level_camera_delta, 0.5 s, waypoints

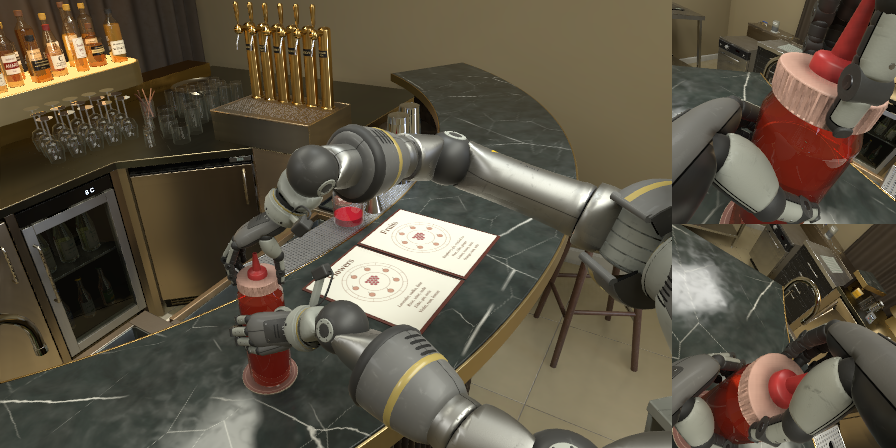R -144 475 674, 0 100 0, -100 0 8, 59, tips 13 4 105, 18 75 105, 3 76 105, -11 70 102, -23 71 91. L -144 557 675, -20 54 82, 97 0 24, 64, tips 13 -2 104, 18 -79 105, 3 -79 105, -11 -78 102, -23 -74 91. Camera 1786, -2 50 87, 100 5 0

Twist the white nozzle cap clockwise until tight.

R498500501500579500485t503543490i498475497m500488499r500494499l500501500 L500500499500499501485t503455490i500526498m500514498r501507500l500499500
